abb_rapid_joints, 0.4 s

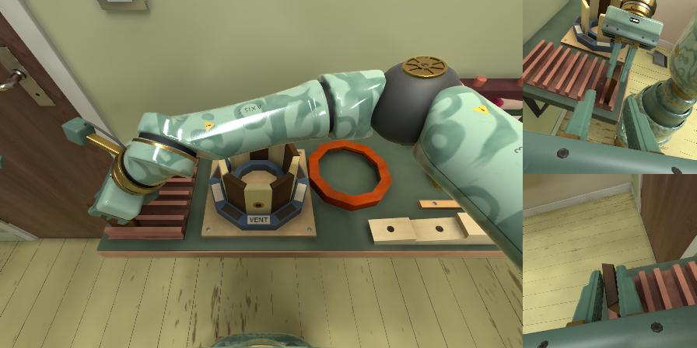R joints 94 -8 -100 92 -118 39 8, 352 271 113, -1 75 -66, 100 1 0, 17. L joints 124 102 -113 105 -69 100 -112, 353 391 198, 11 -83 -54, -99 -13 0, 34. Torso joints 306. Base. Head 0 54. Camera 152 0 472, 59 0 -81, 0 -100 0
T_ROB_R: MoveAbsJ [94.2,-8.0,-99.8,91.8,-118.1,38.7,8.1], vmax, fine, tool0;
T_ROB_R: g_MoveTo 17.1;
T_ROB_L: MoveAbsJ [124.1,102.2,-113.1,104.7,-69.1,99.7,-112.0], vmax, fine, tool0;
T_ROB_L: g_MoveTo 34.2;
Set_torso [306.1];
Set_base [0.0,0.0,0.0];
Set_head [-0.1,54.0];

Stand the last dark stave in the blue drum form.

T_ROB_R: MoveAbsJ [95.5,-7.7,-98.9,92.5,-117.1,39.5,7.8], vmax, fine, tool0;
T_ROB_R: g_MoveTo 0.3;
T_ROB_L: MoveAbsJ [124.1,102.2,-113.0,104.7,-69.1,99.7,-112.0], vmax, fine, tool0;
Set_head [-0.1,53.9];
